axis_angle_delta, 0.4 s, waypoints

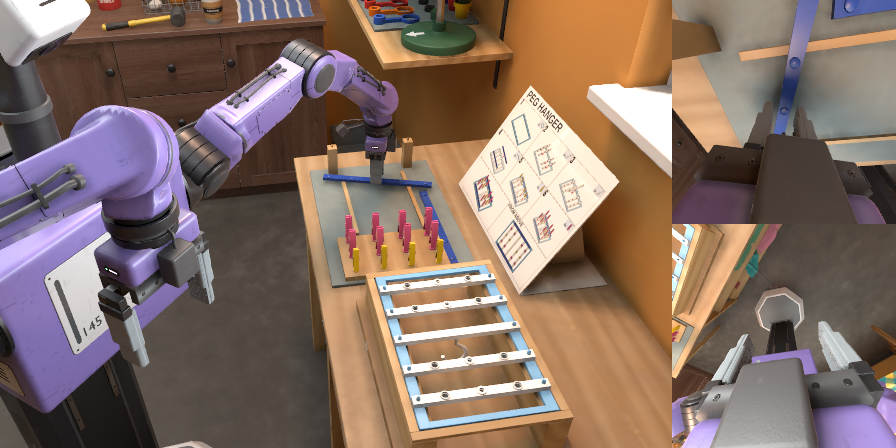R 346 -97 424, 0 0 -100, 0 -100 0, 94. L 136 802 39, 0 0 -100, 35 -94 0, 32. Base. Camera 752 -411 910, -42 68 -60, 86 51 -2

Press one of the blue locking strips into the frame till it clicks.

right position: 0.0 0.0 0.0
left position: 0.0 0.0 -1.0; rotation: 0.98 -0.17 -0.11 0.1
